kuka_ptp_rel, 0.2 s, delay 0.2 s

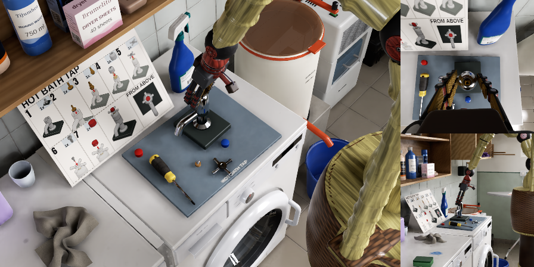R joints -16 21 39 94 -1 6 2, 617 171 161, 32 9 -94, 27 -96 0, 53. Torso joints 416. Camera -269 647 1296, 54 -28 -79, -52 -85 -5

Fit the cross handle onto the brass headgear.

PTP_REL {A1 0.04, A2 -0.53, A3 -0.20, A4 0.29, A5 0.18, A6 0.43, A7 -0.22}
GRIP(59.9)
